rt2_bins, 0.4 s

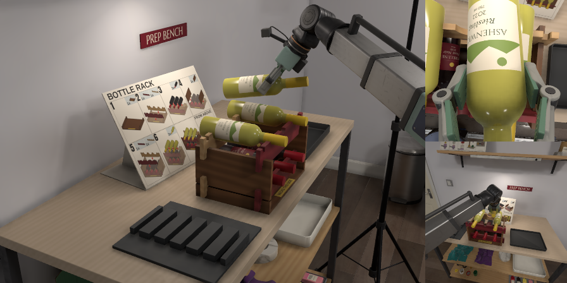R 715 -393 282, 57 6 -82, 12 -99 1, 59. Camera 244 817 642, 43 -82 -38, -88 -47 0

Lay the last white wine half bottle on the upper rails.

0 131 160 94 131 103 110 124
